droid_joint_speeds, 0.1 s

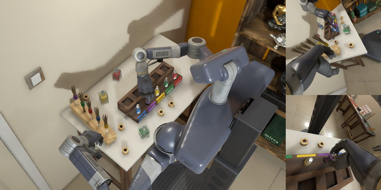R joints 27 77 -84 78 113 -96 -93, 408 -68 94, 0 0 -100, -83 55 0, 20, tips 15 29 124, 24 65 125, 6 64 125, -10 42 56, -22 42 51. L joints 88 89 -89 95 124 -77 -71, 382 340 141, 0 0 -100, -26 96 0, 41, tips 15 -19 124, 24 -75 125, 6 -75 125, -10 -40 66, -21 -39 60. Torso joints 531. Base. Camera -169 692 1382, 38 -47 -80, -77 -64 1

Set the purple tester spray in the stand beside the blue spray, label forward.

[-0.03, -0.04, -0.01, -0.09, -0.01, 0.01, 0.04, 0.95, 0.000, 0.000, 0.000, 0.000, 0.000, 0.000, 0.000, 0.000, 0.000, 0.000, 0.000, 0.000, 0.000, 0.000, 0.000, 0.00, 0.00, 0.00, 0.00, 0.00, 0.00, 0.00, 0.57, 0.000, 0.000, 0.000, 0.000, 0.000, 0.000, 0.000, 0.000, 0.000, 0.000, 0.000, 0.000, 0.000, 0.000, 0.000, 0.000, 0.000, 0.000, 0.00]
